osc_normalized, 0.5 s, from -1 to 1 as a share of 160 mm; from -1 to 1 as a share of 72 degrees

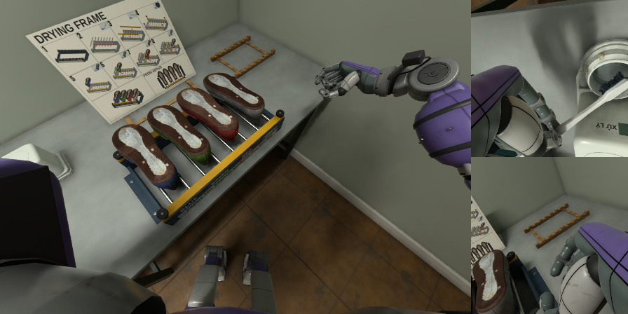R 544 -182 192, -13 81 -57, 99 12 -5, 13, tips 17 27 107, 17 67 108, 6 44 74, -10 40 66. L 187 630 103, 91 -36 -23, 36 38 85, 0, tips 16 -38 124, 20 -52 125, 5 -52 124, -13 -51 121. Base. Head 6 63. Camera 132 6 536, 45 5 -89, 10 -100 0

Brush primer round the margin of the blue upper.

[0.000, 0.000, 0.000, 0.000, 0.000, 0.000, 0.73, 0.000, 0.000, 0.000, 0.000, 0.000, 0.000, 0.000, 0.000, 0.000, 0.000, 0.000, 0.000, -0.003, -0.015, 0.135, 0.000, 0.000, 0.000, 1.00, 0.000, 0.000, 0.000, 0.000, 0.000, 0.000, 0.000, 0.000, 0.000, 0.000, 0.000, 0.000, 0.000, 0.000, 0.000, 0.000, 0.000]
